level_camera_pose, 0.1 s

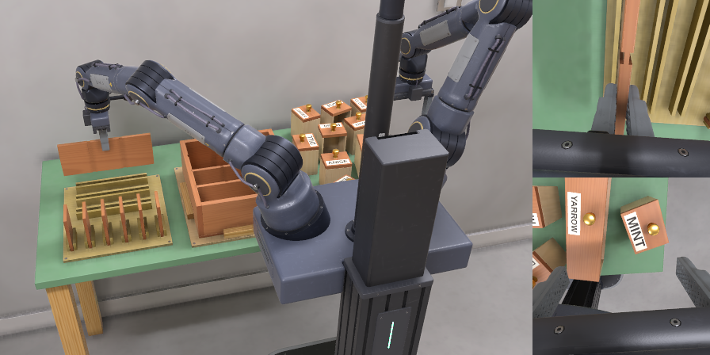R 390 902 1510, 0 100 0, 96 0 27, 110. L -464 995 1511, 0 100 0, 25 0 -97, 9. Base. Camera 1147, 0 59 81, 100 0 0
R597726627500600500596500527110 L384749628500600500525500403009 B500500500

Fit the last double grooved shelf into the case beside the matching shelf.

L388736628500600500525500403000
